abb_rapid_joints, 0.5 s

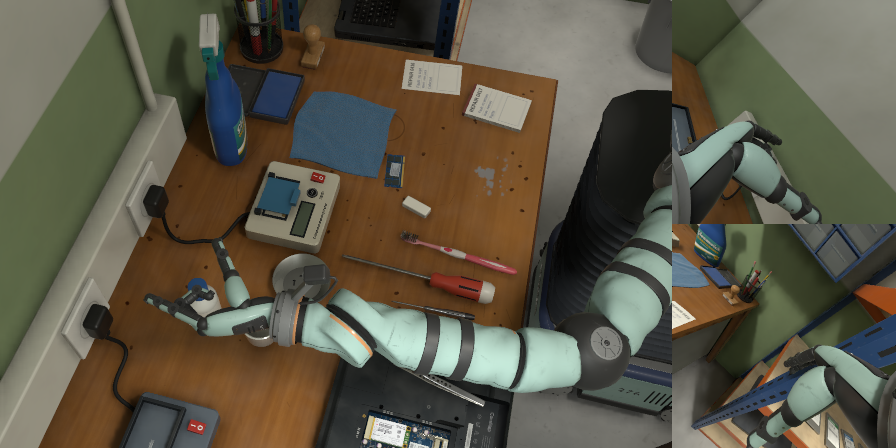R joints 109 114 -53 128 -111 93 -161, 487 -320 213, 0 0 -100, 100 0 0, 81, tips 13 -10 103, 18 89 104, 3 90 105. L joints 57 84 -17 65 98 -11 87, 752 569 247, 84 -52 12, -53 -84 11, 61, tips 13 11 103, 13 -89 104, 5 -37 63. Torso joints 63. Camera 470 927 1003, 15 -52 -84, -97 -26 -1
T_ROB_R: MoveAbsJ [108.6,113.6,-53.5,127.6,-110.9,92.9,-161.3], vmax, fine, tool0;
T_ROB_R: g_MoveTo 80.6;
T_ROB_R: Set_thumb [12.6,-10.3,103.3];
T_ROB_R: Set_index [17.8,89.0,104.3];
T_ROB_R: Set_middle [3.4,89.6,105.3];
T_ROB_L: MoveAbsJ [57.2,83.8,-17.3,64.6,97.6,-10.8,87.1], vmax, fine, tool0;
T_ROB_L: g_MoveTo 60.7;
T_ROB_L: Set_thumb [12.8,10.6,103.2];
T_ROB_L: Set_index [13.0,-88.9,103.9];
T_ROB_L: Set_middle [5.1,-36.6,62.5];
Set_torso [63.3];

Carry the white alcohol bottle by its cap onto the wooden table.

T_ROB_R: MoveAbsJ [108.5,113.5,-53.6,127.6,-111.1,92.8,-161.2], vmax, fine, tool0;
T_ROB_L: MoveAbsJ [49.8,89.5,-21.5,69.7,99.9,-24.4,75.7], vmax, fine, tool0;
T_ROB_L: g_MoveTo 60.6;
T_ROB_L: Set_thumb [12.7,10.3,103.3];
T_ROB_L: Set_index [13.4,-89.0,104.2];
T_ROB_L: Set_middle [4.9,-36.7,62.4];
